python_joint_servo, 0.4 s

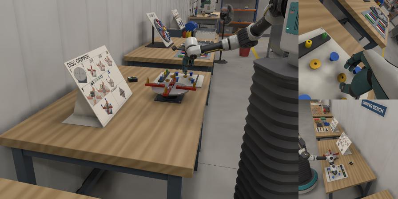R joints -6 58 73 22 -73 94, 292 -722 871, 0 -1 -100, -12 -99 1, 37, tips 15 21 125, 24 72 126, 7 73 125, -10 40 66, -21 39 60. Torso joints 412. Base. Camera 680 933 1327, -8 -93 -36, -100 9 1
arm.servo_j([-0.111, 1.009, 1.271, 0.377, -1.271, 1.633])
arm.gripper.move(0.037)
arm.move_thumb(0.015, 0.021, 0.125)
arm.move_index(0.024, 0.072, 0.126)
arm.move_middle(0.007, 0.073, 0.125)
arm.move_ring(-0.010, 0.040, 0.066)
arm.move_little(-0.021, 0.039, 0.060)
torso.move(0.412)
base.move(0.000, 0.000, 0.000)

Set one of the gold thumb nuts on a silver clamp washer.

arm.servo_j([-0.104, 0.998, 1.261, 0.366, -1.266, 1.629])
arm.move_index(0.024, 0.073, 0.126)
arm.move_middle(0.007, 0.074, 0.125)
arm.move_little(-0.021, 0.039, 0.059)
